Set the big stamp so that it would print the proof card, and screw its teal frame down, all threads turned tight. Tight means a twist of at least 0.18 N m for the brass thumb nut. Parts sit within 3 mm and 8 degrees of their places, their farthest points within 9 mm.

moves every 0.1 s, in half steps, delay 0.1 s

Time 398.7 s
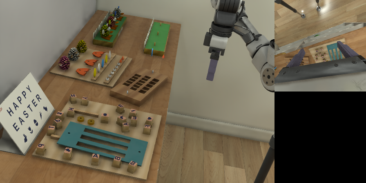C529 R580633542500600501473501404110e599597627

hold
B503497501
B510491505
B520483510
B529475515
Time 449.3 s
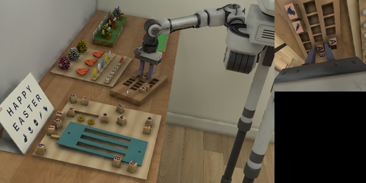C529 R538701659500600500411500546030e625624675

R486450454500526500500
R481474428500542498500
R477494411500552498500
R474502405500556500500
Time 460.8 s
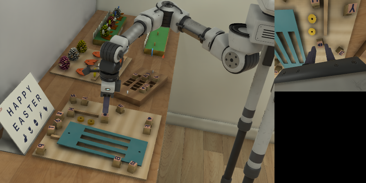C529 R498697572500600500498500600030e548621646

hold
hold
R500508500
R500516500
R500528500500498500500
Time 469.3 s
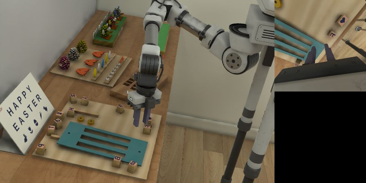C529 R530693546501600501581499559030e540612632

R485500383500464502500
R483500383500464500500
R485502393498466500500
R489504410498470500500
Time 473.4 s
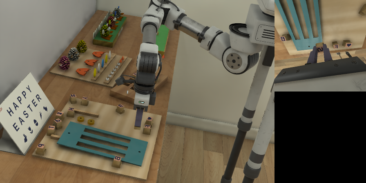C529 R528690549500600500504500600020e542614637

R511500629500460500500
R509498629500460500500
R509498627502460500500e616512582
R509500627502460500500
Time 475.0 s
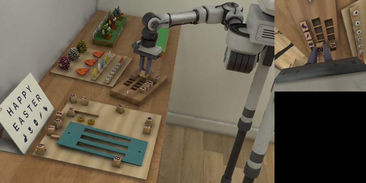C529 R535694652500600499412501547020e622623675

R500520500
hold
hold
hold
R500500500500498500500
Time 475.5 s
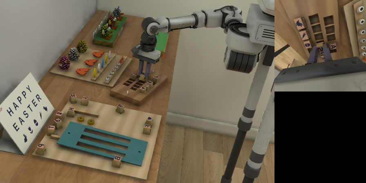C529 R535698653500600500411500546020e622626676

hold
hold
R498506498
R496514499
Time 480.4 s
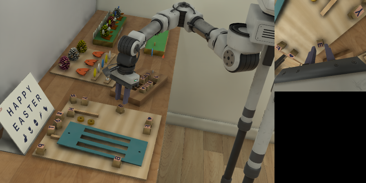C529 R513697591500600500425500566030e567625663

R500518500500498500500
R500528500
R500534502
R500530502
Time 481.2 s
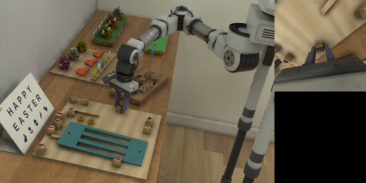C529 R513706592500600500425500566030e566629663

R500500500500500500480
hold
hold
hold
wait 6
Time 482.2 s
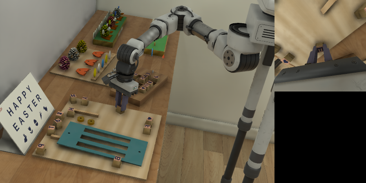C529 R513706592500600500425500566020e566629663

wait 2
R500486500
R500468500
R501446506500508500500
R504432511500520498500
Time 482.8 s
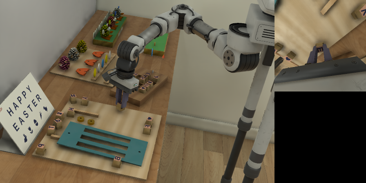C529 R513701592500600500425500566020e567627663

R508446521500536498500
R510470529500550500500
R512488536500560500500e534494517
R512496538500566500500
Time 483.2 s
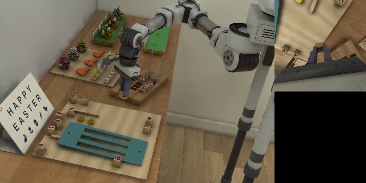C529 R515691597500600500449500586020e572621665

R513500540500566500500
R513500540502566500500
R513498540500566500500
R512498538500566500500
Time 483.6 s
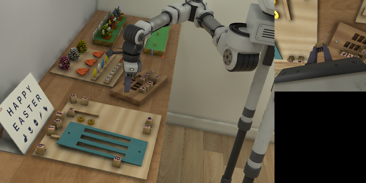C529 R517691606500600500497500600020e580620668

R512500538500566500500
R512500538500566500500
R513498540500566500500
R515498540500566500500
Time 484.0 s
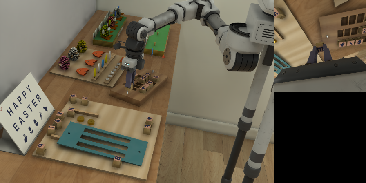C529 R520690614500600500546500589020e588618671

R514498538500566500500
R512498538500566500500
R513500540500566500500
R513500540500566498500e532496505
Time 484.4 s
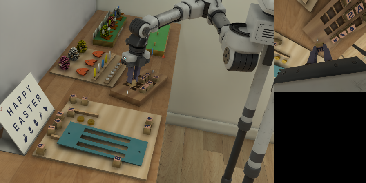C529 R523690623500600500583500556020e596615672

R512498538500566498500e529496504
R512498538502566500500e531492504
R513498540502566500500
R513498540500566500500
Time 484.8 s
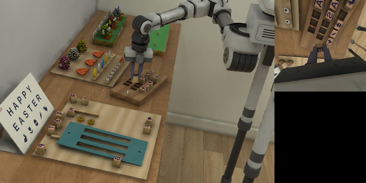C529 R526690631501600500600499509020e603614673

R512500538500562500500
R511504532500558500500
R509520525500544500500
R506538517500530500500
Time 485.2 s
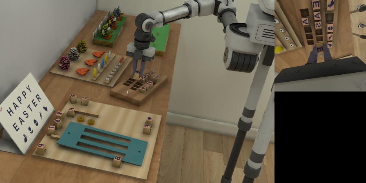C529 R528691639501600500593499464020e609612673

R502542510
R500534502500504500500
R500518500
hold
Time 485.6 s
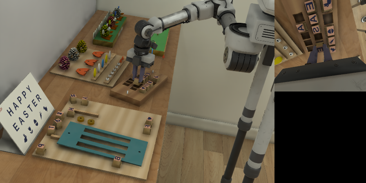C529 R529698641501600499589499455020e609615674

hold
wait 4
R500512500
R500524500
R500528500
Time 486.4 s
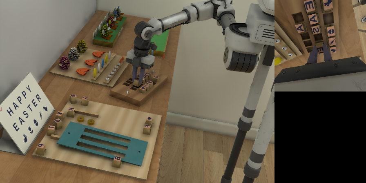C529 R529700641501600499589499455020e608616674

R500522500
R500514500
hold
hold
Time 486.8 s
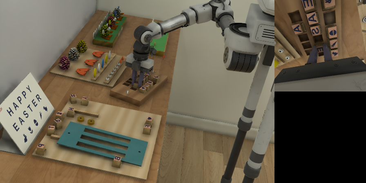C529 R529704641501600500589499455020e608618675

R500502500500502500510
hold
hold
hold
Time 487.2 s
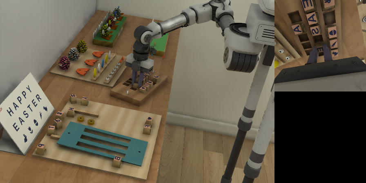C529 R529704641501600500589499454020e607618675

hold
hold
R500492500
R500480500
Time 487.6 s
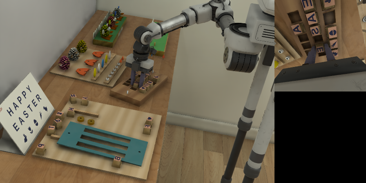C529 R529704641501600500589499454030e607618675

R497462495
R488446484500498500500
R473448459500496500500
R454470430500494500500
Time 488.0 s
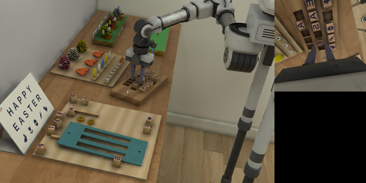C529 R527695638500600500589500455030e607614674

R442488408500492500500e407504485
R436494399500492500500
R435494397500492500500
R435496397500492500500
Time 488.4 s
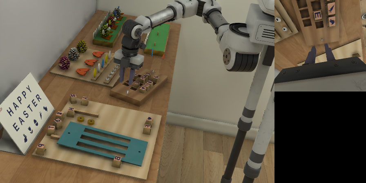C529 R514692618501600500592499460030e589613670

R435496395500492500500
R435496395500494500500
R435494397498494502500
R435494397498492502500
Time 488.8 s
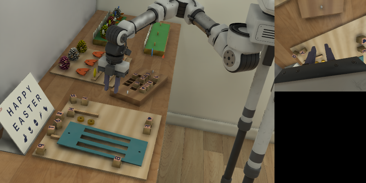C529 R500691596501600501594499465030e565613659

R435494397500492500500
R435496397500492500500e417520419
R435496397500492502500
R433496398498492502500
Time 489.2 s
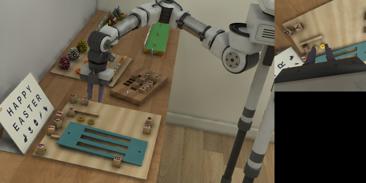C529 R486690573501600500596499471030e546616642

R433494398500492502500
R435496397500492500500
R435496397498492500500
R433496398498492502500
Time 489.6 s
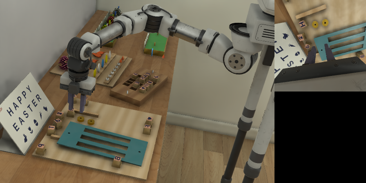C529 R471689550501600500597499477030e531619620

R436494403500492502500
R445496414500494502500
R455498434500496502500
R468498458500496502500
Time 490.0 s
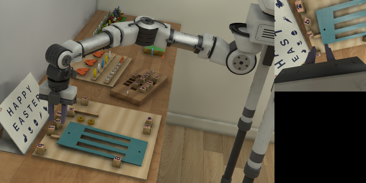C529 R458687530500600500598500482030e524623594

R483498479
R492498493
hold
hold
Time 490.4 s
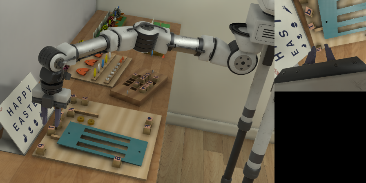C529 R455687525500600500599500483030e524625584

R500500500
B501503500
B505510500
B509519500
B511523500
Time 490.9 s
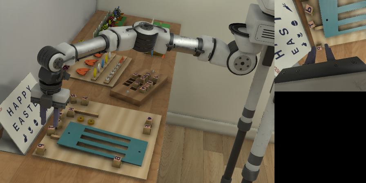C529 R453686523499600500599501483030e523625582

B509521500
B505512500
hold
hold
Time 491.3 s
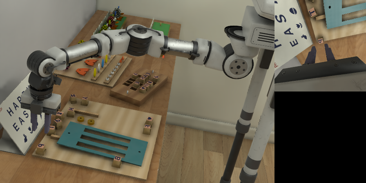C529 R449687516500600500599500483030e518625575

hold
hold
hold
R500500500
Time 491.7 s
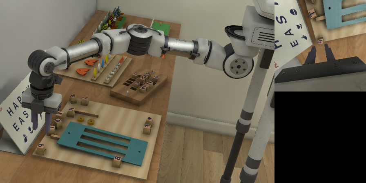C529 R449687516499600500599501483030e518625575

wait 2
R500508500
R502518498
R503534495
R503542495
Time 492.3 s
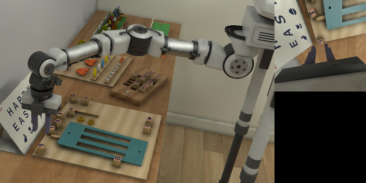C529 R449689516499600500599501483030e518626575

R502538498
R500524500
R500510500
R500504500
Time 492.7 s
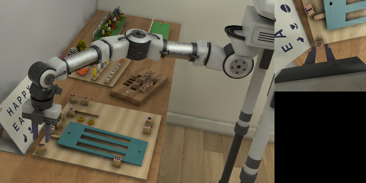C529 R450696516500600500599500483030e518629575

hold
hold
hold
R500506500500498500500
R498516500
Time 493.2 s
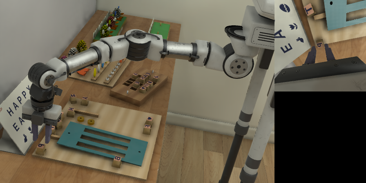C529 R450697516500600500599501483030e518630575

R498528500
R498534500
R500530500
R500520500
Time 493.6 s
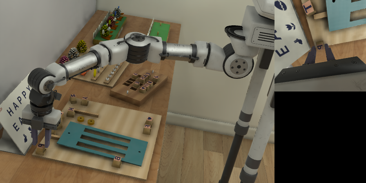C529 R449702516500600500599500484030e518632574

R500510500
hold
hold
R500500500498498500480
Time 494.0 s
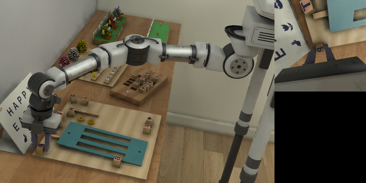C529 R449705516500600500599500484030e518634574

hold
R500500500500500500500
hold
hold
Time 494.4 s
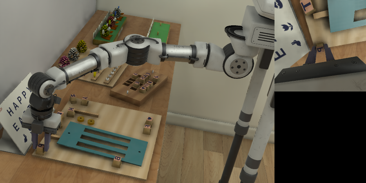C529 R449705516499600500599501485021e518634574

hold
hold
hold
R500486500
R500470502
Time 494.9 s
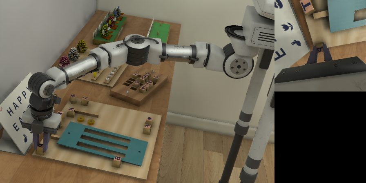C529 R449705516499600500599501485020e518634574

R507446513
R516434529500502500500
R531444561500504500500
R545466588500506500500
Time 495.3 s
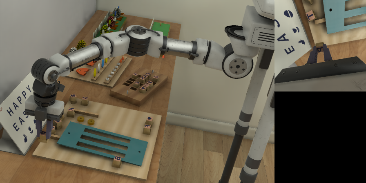C529 R452693520499600500599501484020e518628580

R553486603500508498500
R557496606500508498500
R560498608500506498500
R558498608500506498500
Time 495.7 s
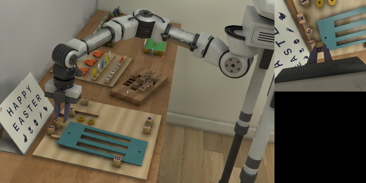C529 R464690543499600500598501479020e523621606

R558500608500508498500
R558500608500508498500
R558500608500506498500
R558498608502506498500
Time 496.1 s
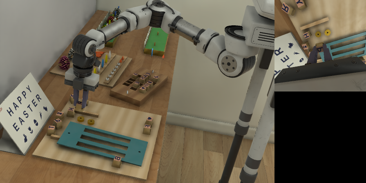C529 R476690566499600499596501473020e536616629

R558500608502508500500e580492579
R556500609500508500500
R556498609500506498500
R557498606500506498500
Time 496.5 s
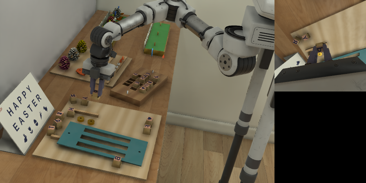C529 R489690590499600500595500468020e554614647

R557498606500508500500
R557498606502508500500
R557498606502506500500
R557500606500506498500
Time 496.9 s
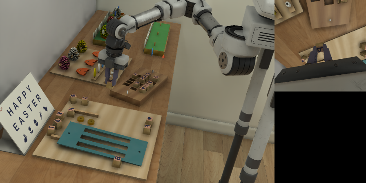C529 R502689613500600500593500463020e575612658

R556498609500508498500e593504525
R556498609500508500500
R557500606500506500500
R557500602502506500500
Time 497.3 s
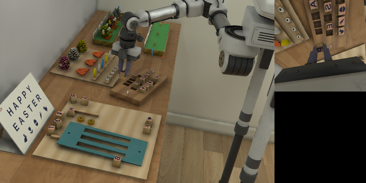C529 R514689637500600499591500458020e596612664

R547510588502506500500
R535522568
R519528539500502500500
R507526515
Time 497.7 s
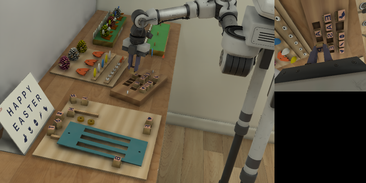C529 R523692654500600500589500455020e610613665

R500518502
hold
hold
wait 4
R502510500
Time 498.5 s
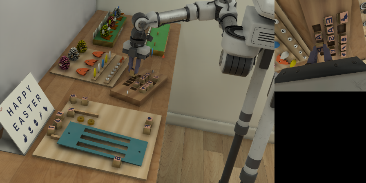C529 R523695655500600500589500455020e611615665

R502522502
R500530502500502500500
R500532500
R500528500
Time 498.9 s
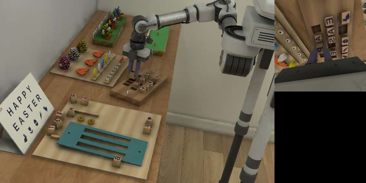C529 R524699655500600500589500454020e611617666

R500522500
R500514500
hold
hold
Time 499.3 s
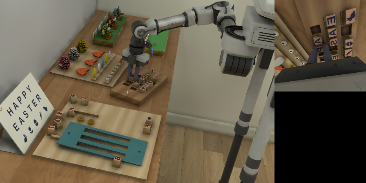C529 R524704655499600500589500454020e610620666

R500502500500500498510
hold
R502502500500500500500
hold
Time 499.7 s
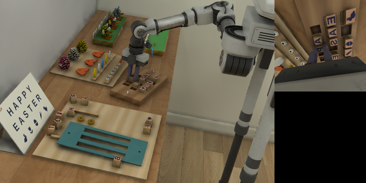C529 R524704655500600500589500454020e609620666

hold
hold
R500492502
R498478502
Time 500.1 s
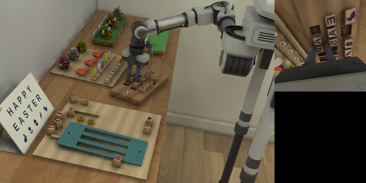C529 R524704655500600500589500454030e610620666

R495462495
R490446482500498500500e497480497
R475450458500494500500
R456474430500490500500
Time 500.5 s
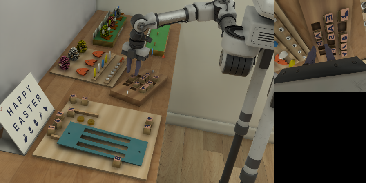C529 R522695652500600500589500455030e610616666

R440494409500490500500
R434500400500488500500
R435500397500488500500
R435500397500488500500
